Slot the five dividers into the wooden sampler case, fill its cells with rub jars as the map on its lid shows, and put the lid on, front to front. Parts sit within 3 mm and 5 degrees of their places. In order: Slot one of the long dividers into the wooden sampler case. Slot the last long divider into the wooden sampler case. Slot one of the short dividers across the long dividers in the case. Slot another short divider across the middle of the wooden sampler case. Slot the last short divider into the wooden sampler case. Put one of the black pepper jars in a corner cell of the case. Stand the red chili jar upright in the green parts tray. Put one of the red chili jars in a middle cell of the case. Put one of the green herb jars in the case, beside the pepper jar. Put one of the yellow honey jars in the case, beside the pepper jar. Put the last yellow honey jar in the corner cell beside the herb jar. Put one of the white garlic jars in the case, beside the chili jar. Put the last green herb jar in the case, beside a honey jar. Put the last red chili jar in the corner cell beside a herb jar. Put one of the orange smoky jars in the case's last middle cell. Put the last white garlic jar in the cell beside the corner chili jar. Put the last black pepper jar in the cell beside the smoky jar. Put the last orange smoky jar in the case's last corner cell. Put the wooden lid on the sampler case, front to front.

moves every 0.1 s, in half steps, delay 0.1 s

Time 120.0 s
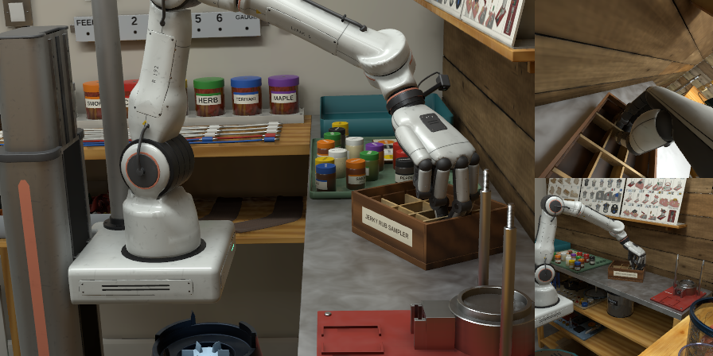C515 R569613591503600502548500412000t521555676i533575677m508574677r485561580l469559572e455514651

R498502498t500499500i500501500m500501500
R496500498t500499500i500502500m500502500
Rt500498499i500502499m500503499
Rt500498499i500502499m500503499
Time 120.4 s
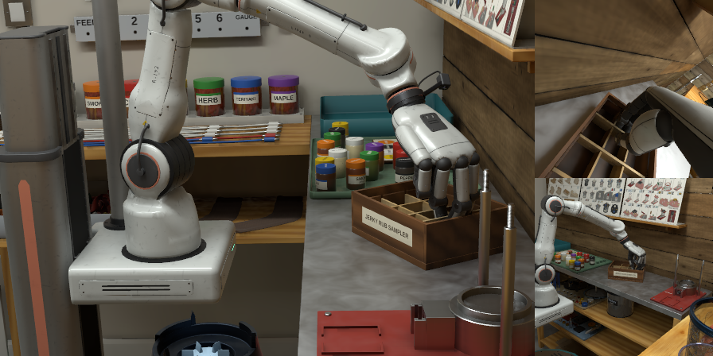C515 R569613591503600503548502412002t521553677i533578677m508575678r485561580l469559572e455514651

Rt500494499i500508500m500511499r500500504l501498505
Rt500495501i500509501m501513500r500498505l500498504
Rt500496501i500510501m501513500r500497510l501497508
R501500496i500506501m501509500l501499504
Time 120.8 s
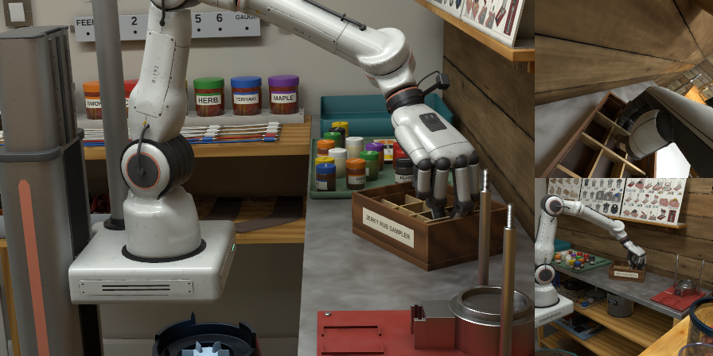C515 R568613591503600503548502412016t521548676i534587677m508584677r486559584l469557576e455514651

Ri500500501r500500505
Ri500496500m501505501r500500503l500500502
Rr500500503l500500502
Ri500496499m501503501l500500502
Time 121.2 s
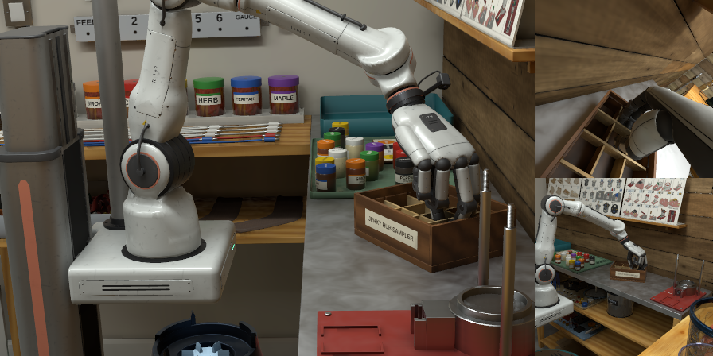C515 R568613591502600504548502412020t521547677i534589679m509588677r486558591l469556580e455514651

R500498496i500496499m501502501r500499502l501500502
R503492494i500495499l501500502
R503482492i499495499r500500501l501500502
R503468492i499495499m500502501l500499502
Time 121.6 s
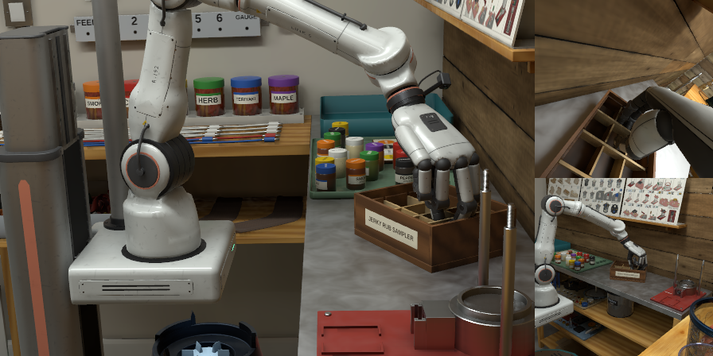C515 R569612590502600504547503412019t521547677i534587678m510587677r486557593l470556583e455514651

R501460494
R500466498i500499500m499498501
R500478500i500502501m499497500l501500500
hold
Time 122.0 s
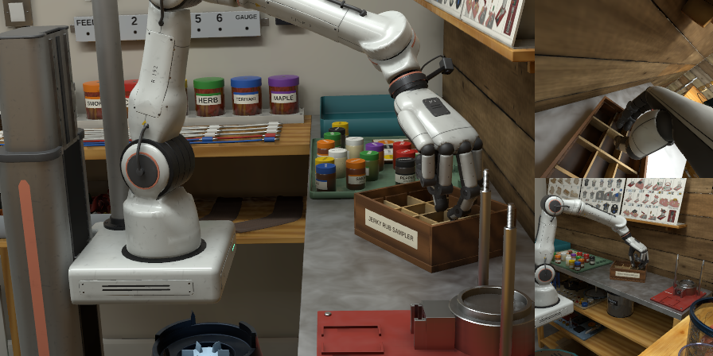C515 R569605589502600505548503412018t521547677i533583678m509588679r486557594l469555585e454514651

Ri500502500m500498499
hold
hold
hold
R498484500
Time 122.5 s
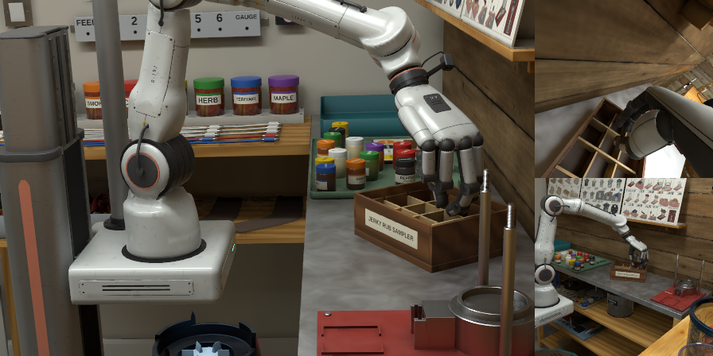C515 R569605589502600505548503412018t521547677i533585678m509586678r486557594l470555584e454514651

R498470500
R498470502
R498480502
R500480500
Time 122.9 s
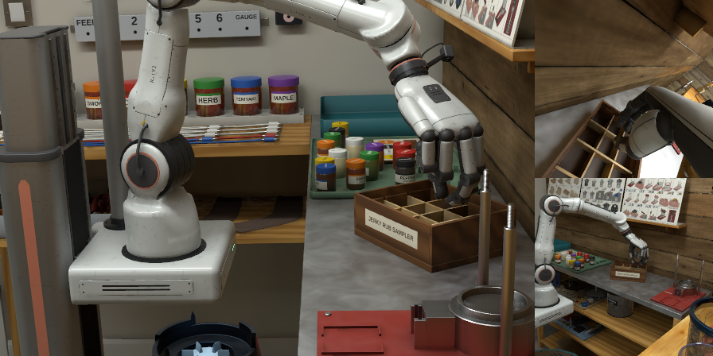C515 R569600590502600505548503412018t521547677i533585678m509586678r486557594l470555584e453514651

R500478500
R498482500
R498488500
hold
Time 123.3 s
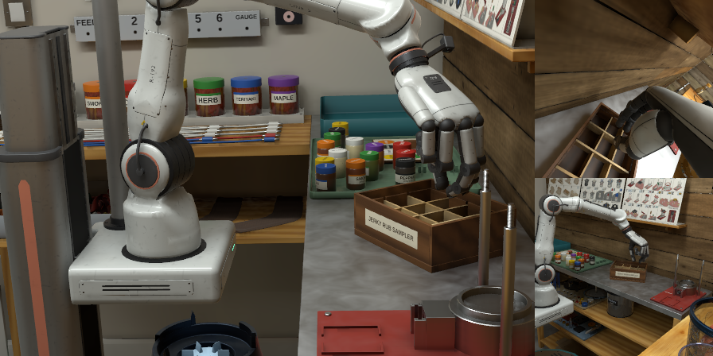C515 R569596589502600505548503412018t521547677i533585678m509586678r486557594l470555584e453514652

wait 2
Rt500499500i500503501m500499500
Rt499486503i499519504m499490491
Rt499463503i496538504m498475465
Rt501451500i493551499m499476443
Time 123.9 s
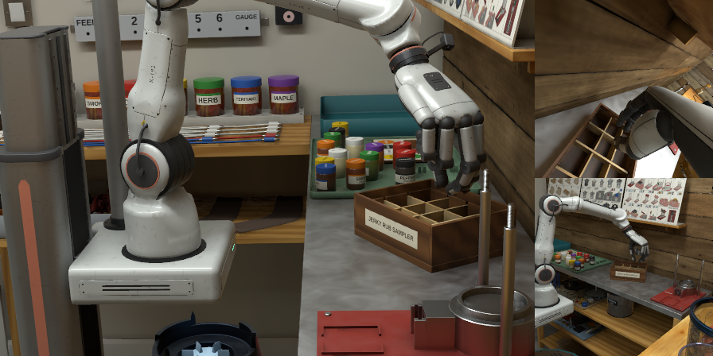C515 R569596589502600505548503412027t520540679i533597681m508579672r486557594l470555584e453514652

Rt501453496i489544494m501489443
Rt501470495m502499468
Rm501500488
Rm500501494
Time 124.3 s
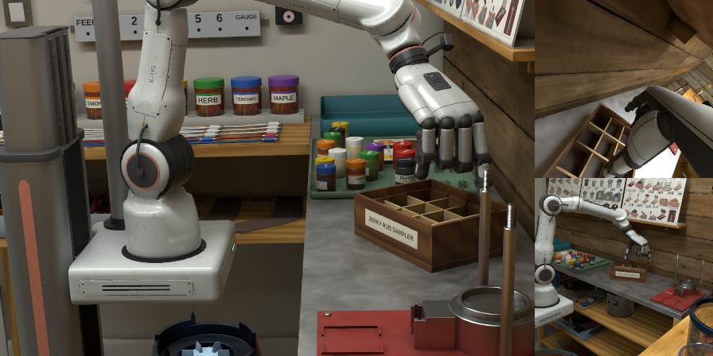C515 R569596589502600505548503412093t521489677i523646677m509561611r486557594l470555584e453514652

hold
R498498502t500508501i500490502
R497498512t500514501i500484502
R495498528500498500500t500516501i500483501
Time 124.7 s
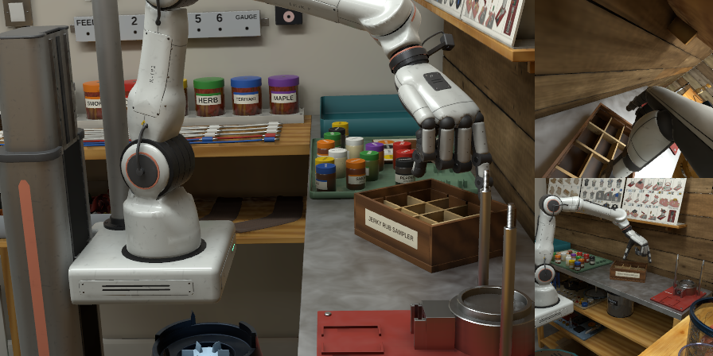C515 R569596590502600505548503412092t522489676i522643677m509562605r486557594l470555584e452513652

R490500549498494500500t500513500i500487500
R485502569498490500500t500513500i500488500
R483500589500488498500t500514500i500487500
R482500598500488500500t500514500i500487500
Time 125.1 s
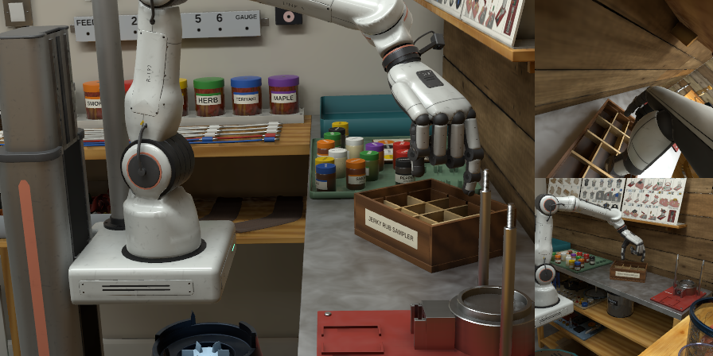C515 R567596602502600504552502415064t522508676i522624678m509562605r486557594l470555584e445512656

R481500602500488500500t500511499i500488493
R481502604500488500500t500509494i500488485
R479502604500486500500t500509487i502488480
R479502604502486500500t501508484i502491485
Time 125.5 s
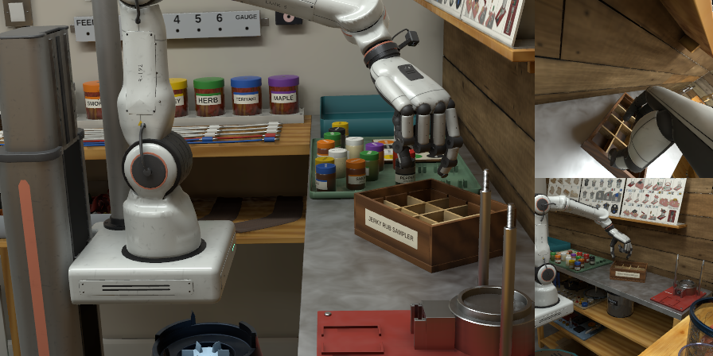C515 R563596624503600502560500420040t522523673i522605667m509562605r486557594l470555584e434512658

R481502602502486502500t500503491i501497493
R481502602502488502500t501505490i500499499
R481500602502488500500t500503498i500498500
R481502602502486500500t500508497i501493498m500500497r500500497l500501498
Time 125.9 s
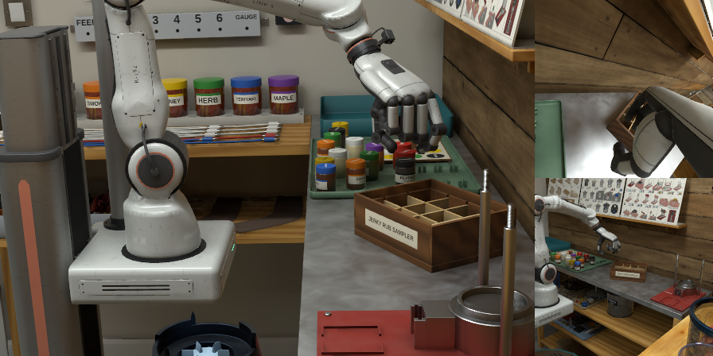C515 R559597647503600501567498426029t523530658i523600657m509562605r486557594l470555584e429513656

R481502604502486500500t501503498i500499500m500499500r500499500l500500501
R481502602502486502500t501504498i501497499m500500499r500500499l500500499
R481502604502486502500t501499498i499504501m500500502r500500502l500500501
R483502603502486502500t500499499
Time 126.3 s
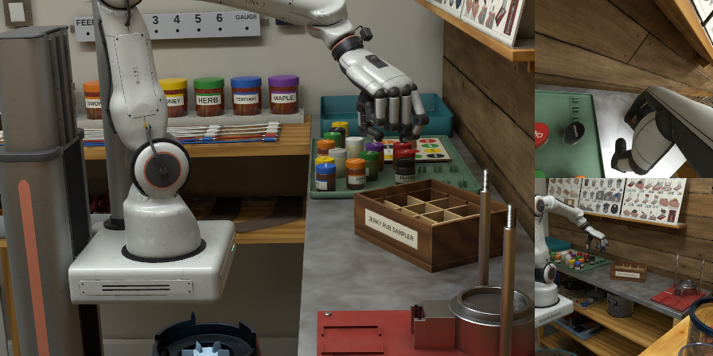C515 R555597667504600500573497432023t523535656i524596656m509561604r486557593l470555584e428513654

R483502603502488500500r500500501
R481502602502488500500
R481502604502486502500
R483502605502486502500
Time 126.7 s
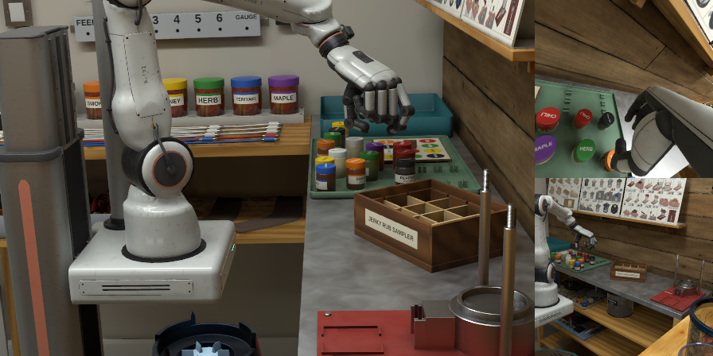C515 R550597692505600499580496440025t523534655i523599656m509562605r486557594l469556584e433513654

R483502603502486500500
R481502602502486500500
R481502604502486502500
R481500604502486502500
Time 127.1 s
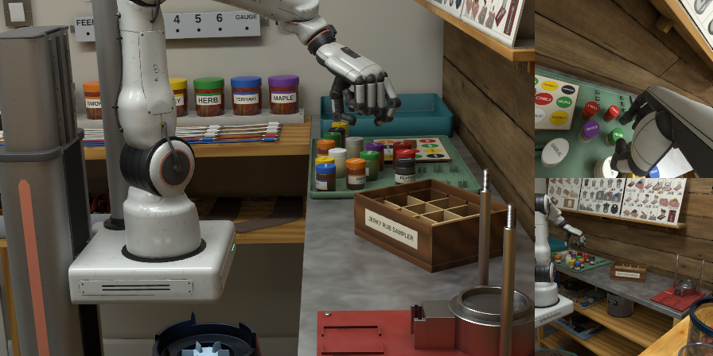C515 R546598714505600498585495448025t523534655i523599656m509562605r486557594l469556584e440512659

R483500605502486500500
R483502603502488500500
R483502603502488500500
R481500602502486500500
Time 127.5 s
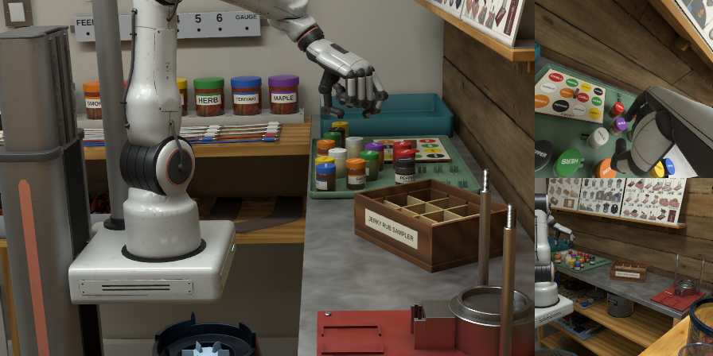C515 R542598737505600498590494456025t523534655i523599656m509562605r486557594l469556584e447513668

R482500598502486500500
R482502596500488500500
R485506587500488500500
R489512571502490500500
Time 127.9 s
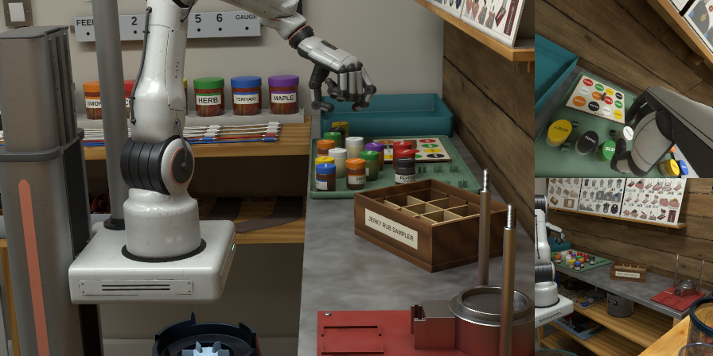C515 R538599759506600497593493465025t523534655i523599656m509562605r486557594l469556584e452516680

R492520545
R495526526502496500500
R499522510
R500514500
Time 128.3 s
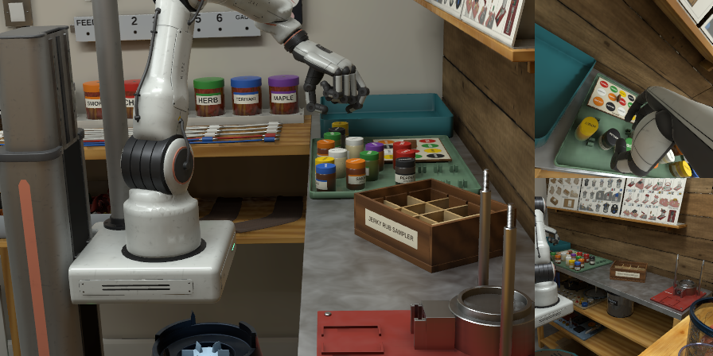C515 R536604768506600497595493469025t523534655i523599656m509562605r486557594l469556584e453518685

R500504498
R500500498502500500500
hold
hold
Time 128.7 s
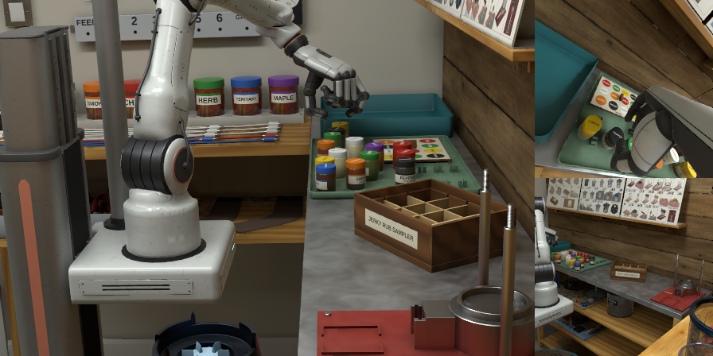C515 R536605768506600498595494469025t523534655i523599656m509562605r486557594l469556584e453518685

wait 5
R498498498
R499498496
hold
hold
hold
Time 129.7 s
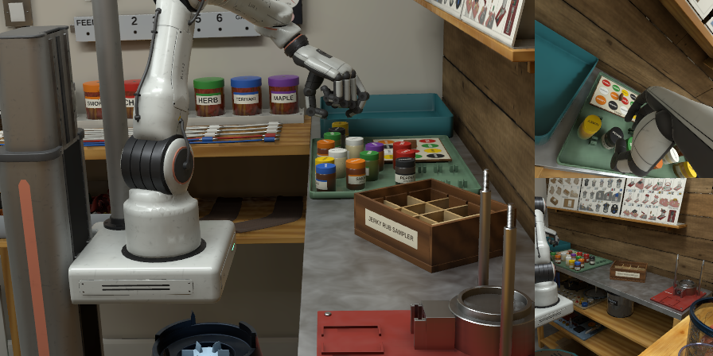C515 R536605768506600498595494469025t523534655i523599656m509562605r486557594l469556584e453518685

R500506500
R498516500
R498526500
R500530500
R500524498
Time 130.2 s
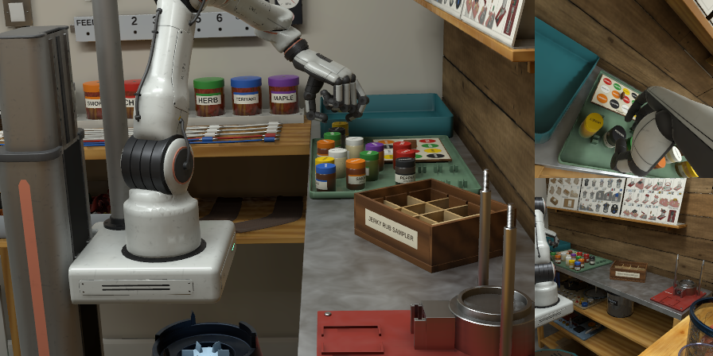C515 R536610768506600498595494469025t523534655i523599656m509562605r486557594l469556584e454518686

R498514498
R498504498
hold
hold
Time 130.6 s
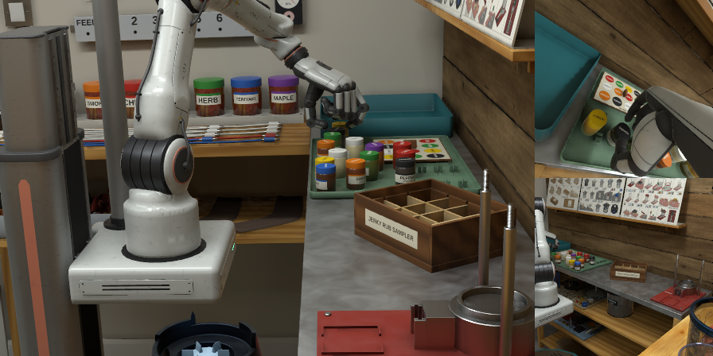C515 R536612768506600498595494469025t523534655i523599656m509562605r486557594l469556584e454519687

Rt501507500i501495500
R500500498
Ri501495500
Rt500497500i501495500
Rt500504497i501493497m500500498r500500498l501500499
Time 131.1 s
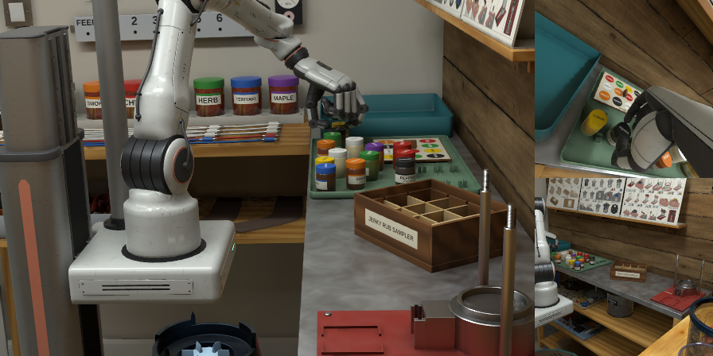C515 R536613768506600498595494469018t524539655i524596657m509562605r486557594l469556584e454519687

Rt501512495i502486494m500499495r500500496l501501496
Rt502521492i503482491r500500496
Rm500500495r500500496l501501496
Rt502523492i503480491m500500495r500500496l501501497
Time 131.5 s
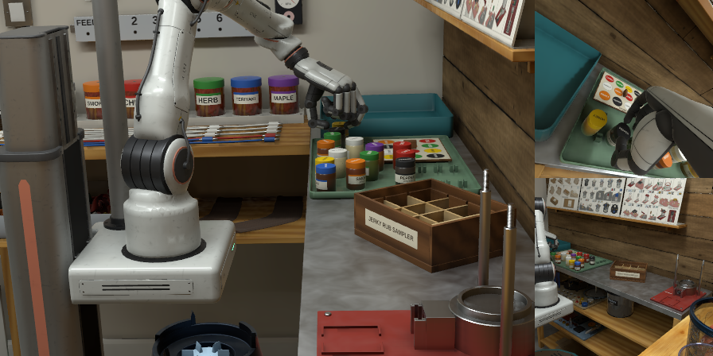C515 R536613768506600498595494469018t524538655i525594656m509561601r486557590l470557581e454519687

R498496498t502523491r500500496l501501497
Rm500500496r500501496l500501497
R500492498i504479490m501500496r500501496l500501497
R500484498
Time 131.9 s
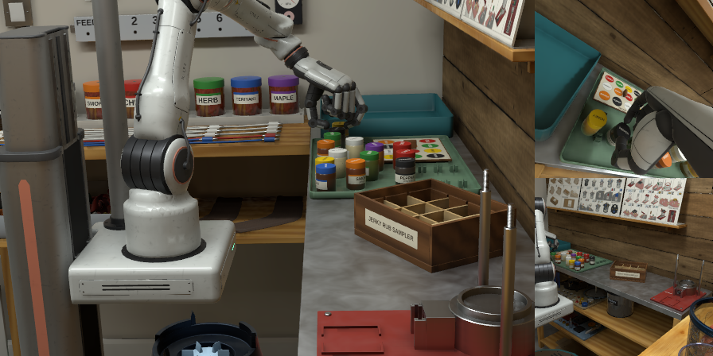C515 R536612768506600498595494469018t524539655i524594657m509561595r486557585l470558577e454519687

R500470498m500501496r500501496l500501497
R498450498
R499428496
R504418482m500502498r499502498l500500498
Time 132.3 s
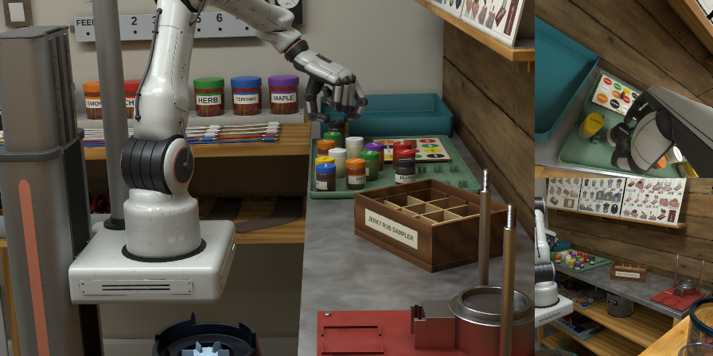C515 R536604768506600498595494469018t524539655i524594657m509562591r486558581l469559574e453517684

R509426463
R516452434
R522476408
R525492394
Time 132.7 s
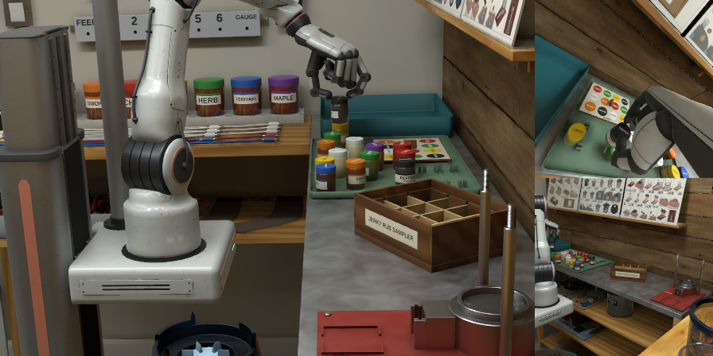C515 R539591758506600498595494469000t525551650i526581651m509564589r486560580l469559572e449514673

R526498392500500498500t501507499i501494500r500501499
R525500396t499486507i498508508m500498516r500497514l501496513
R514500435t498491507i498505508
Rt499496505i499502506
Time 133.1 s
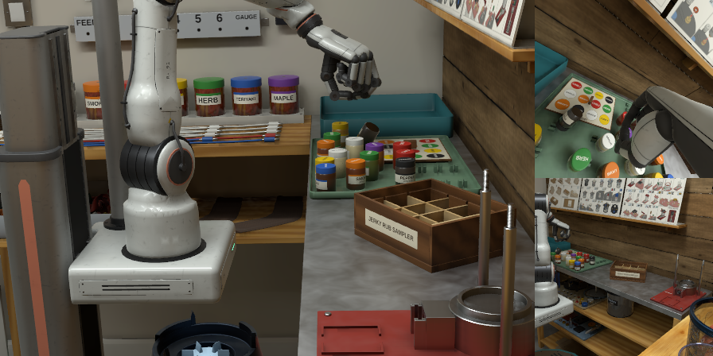C515 R545591736506600499595494470000t525553652i527578653m509562597r486558586l469556578e442512661

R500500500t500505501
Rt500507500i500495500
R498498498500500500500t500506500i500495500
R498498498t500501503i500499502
